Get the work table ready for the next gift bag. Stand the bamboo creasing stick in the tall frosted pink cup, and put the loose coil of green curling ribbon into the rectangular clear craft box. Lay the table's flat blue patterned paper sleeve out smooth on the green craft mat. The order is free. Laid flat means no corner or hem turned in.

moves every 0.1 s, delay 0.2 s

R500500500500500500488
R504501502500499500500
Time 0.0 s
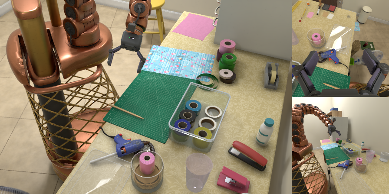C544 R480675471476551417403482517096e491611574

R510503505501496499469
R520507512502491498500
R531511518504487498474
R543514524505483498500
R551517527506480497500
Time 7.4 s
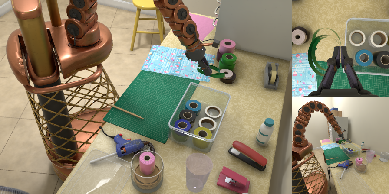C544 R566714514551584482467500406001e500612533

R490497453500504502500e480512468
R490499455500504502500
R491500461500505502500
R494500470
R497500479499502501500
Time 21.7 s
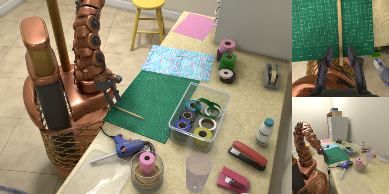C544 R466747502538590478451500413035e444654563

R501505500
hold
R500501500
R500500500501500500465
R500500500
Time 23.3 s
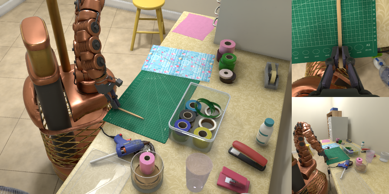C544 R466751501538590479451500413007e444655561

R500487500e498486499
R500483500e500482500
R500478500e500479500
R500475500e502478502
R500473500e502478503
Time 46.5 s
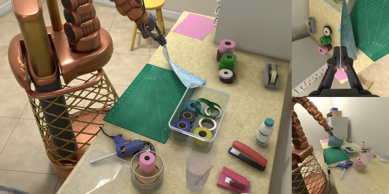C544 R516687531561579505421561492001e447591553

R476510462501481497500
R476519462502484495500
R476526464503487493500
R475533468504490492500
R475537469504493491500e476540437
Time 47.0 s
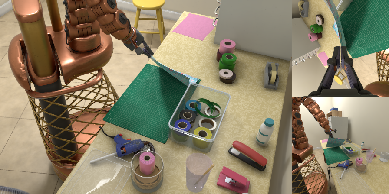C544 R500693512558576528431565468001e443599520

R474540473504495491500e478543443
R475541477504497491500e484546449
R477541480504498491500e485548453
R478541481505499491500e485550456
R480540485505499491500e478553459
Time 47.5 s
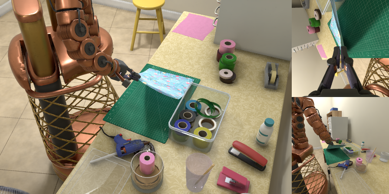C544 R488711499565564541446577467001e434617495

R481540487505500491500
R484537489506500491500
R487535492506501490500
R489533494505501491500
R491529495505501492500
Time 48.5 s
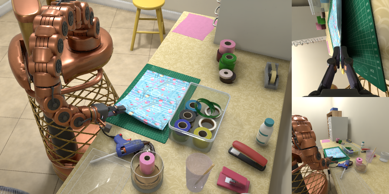C544 R474746488579532552473595482001e413667465

hold
hold
hold
R500500500500500500510
R500500500500500500505
R500500500500500500511
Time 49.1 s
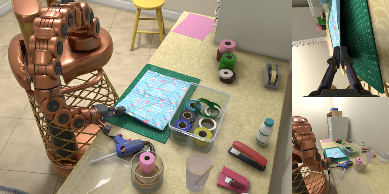C544 R474746488580532551473595483001e413669465

hold
hold
hold
R500500500500500500506
R497499499
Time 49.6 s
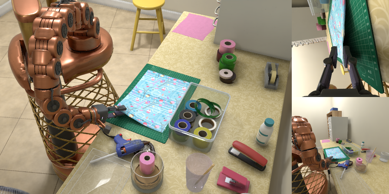C544 R474746488580532551473595483013e413669465

R493497496500500500509
R487492492
R482486488500500499532
R480475487
R481464488500499500540
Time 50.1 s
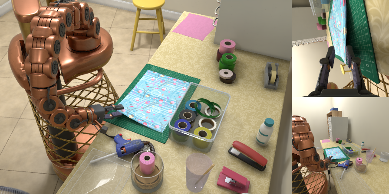C544 R470744486580532551473595483027e410667465

R485461490
R490467493
R494480496
hold
hold
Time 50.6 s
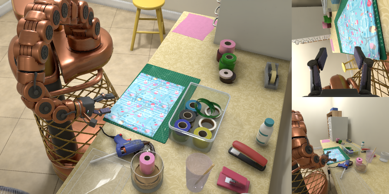C544 R462727480579532552473595483069e404652468

hold
hold
hold
hold
hold
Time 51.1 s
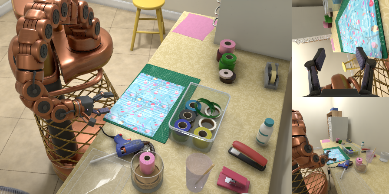C544 R462727480579531552474595483069e404652468

hold
hold
hold
hold
hold
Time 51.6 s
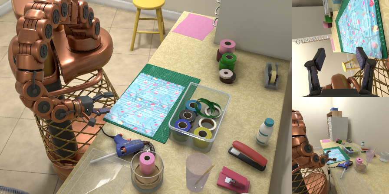C544 R462727480579531552474595483069e404652468

done
